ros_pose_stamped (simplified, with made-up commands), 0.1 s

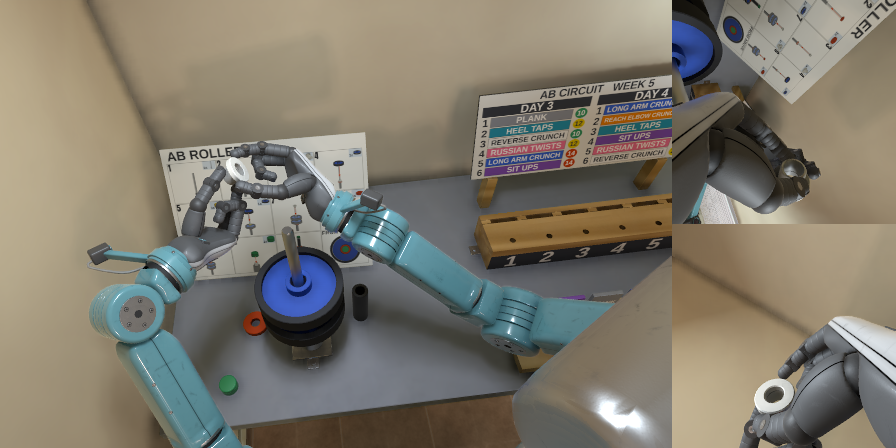R 617 100 1230, 30 89 36, 93 -35 10, 28, tips 15 16 124, 15 75 126, 6 44 74. L 621 123 1219, 48 -71 52, -6 56 83, 10, tips 16 -29 124, 15 -62 125, 7 -45 63. Base. Camera 140 232 1683, 54 -32 -78, -56 -83 -5
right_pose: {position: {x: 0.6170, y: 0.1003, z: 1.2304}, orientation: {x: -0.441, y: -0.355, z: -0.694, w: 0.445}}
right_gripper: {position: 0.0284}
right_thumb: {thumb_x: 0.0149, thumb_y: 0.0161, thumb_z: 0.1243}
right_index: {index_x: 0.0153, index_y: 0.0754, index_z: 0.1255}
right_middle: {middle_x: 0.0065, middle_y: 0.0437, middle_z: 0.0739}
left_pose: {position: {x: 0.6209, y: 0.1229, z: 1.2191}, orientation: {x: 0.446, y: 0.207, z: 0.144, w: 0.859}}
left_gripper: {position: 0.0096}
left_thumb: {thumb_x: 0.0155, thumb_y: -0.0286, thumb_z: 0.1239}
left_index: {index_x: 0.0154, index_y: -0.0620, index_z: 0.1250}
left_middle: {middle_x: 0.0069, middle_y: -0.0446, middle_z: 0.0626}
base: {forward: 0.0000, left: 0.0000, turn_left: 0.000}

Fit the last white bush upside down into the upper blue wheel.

right_pose: {position: {x: 0.6172, y: 0.1021, z: 1.2303}, orientation: {x: -0.442, y: -0.355, z: -0.693, w: 0.445}}
right_gripper: {position: 0.0227}
right_thumb: {thumb_x: 0.0149, thumb_y: 0.0202, thumb_z: 0.1243}
right_index: {index_x: 0.0153, index_y: 0.0704, index_z: 0.1255}
right_middle: {middle_x: 0.0065, middle_y: 0.0437, middle_z: 0.0740}
left_pose: {position: {x: 0.6213, y: 0.1230, z: 1.2188}, orientation: {x: 0.446, y: 0.207, z: 0.144, w: 0.859}}
left_gripper: {position: 0.0000}
left_thumb: {thumb_x: 0.0184, thumb_y: -0.0549, thumb_z: 0.1141}
left_index: {index_x: 0.0203, index_y: -0.0361, index_z: 0.1140}
left_middle: {middle_x: 0.0069, middle_y: -0.0446, middle_z: 0.0625}
base: {forward: 0.0000, left: -0.0001, turn_left: 0.000}
